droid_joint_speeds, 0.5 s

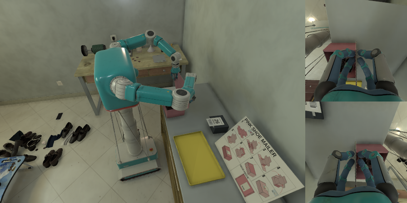R joints 74 47 -76 92 85 -81 -73, 488 -194 1025, 0 1 -100, -67 74 0, 16, tips 0 -15 122, 14 0 122, 0 14 122, -14 0 122. L joints 93 36 -101 82 102 -65 -78, 506 123 1026, 1 -1 -100, 74 67 0, 14, tips 0 15 121, 12 0 121, 0 -12 121, -14 0 121. Torso joints 583. Base. Camera 53 -998 1842, 14 73 -67, 97 -25 -6

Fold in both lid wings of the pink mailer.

[0.00, 0.00, 0.00, 0.00, 0.00, 0.00, 0.00, 0.92, 0.000, 0.011, -0.001, -0.008, 0.000, 0.000, 0.000, -0.009, 0.001, 0.009, 0.000, 0.001, 0.00, 0.00, 0.00, 0.01, 0.00, 0.00, 0.01, 1.00, 0.000, -0.017, -0.005, -0.022, 0.000, -0.011, 0.000, 0.022, -0.009, 0.023, 0.000, -0.009, 0.000, 0.000, 0.000, 0.000]
